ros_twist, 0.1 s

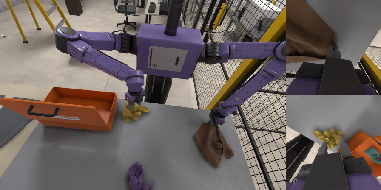R 341 -137 1041, 0 0 -100, 76 -65 0, 44. L 279 375 864, 0 0 -100, -100 1 0, 3. Base. Camera 748 -62 1657, -62 -5 -78, -14 99 4

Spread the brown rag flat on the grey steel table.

right_twist: {linear: {x: 0.000, y: 0.000, z: 0.000}, angular: {x: 0.00, y: 0.00, z: 0.00}}
right_gripper: {position: 0.044}
left_twist: {linear: {x: 0.000, y: 0.000, z: 0.000}, angular: {x: 0.00, y: 0.00, z: 0.00}}
left_gripper: {position: 0.006}
cmd_vel: {linear: {x: 0.000, y: 0.000}, angular: {z: 0.00}}
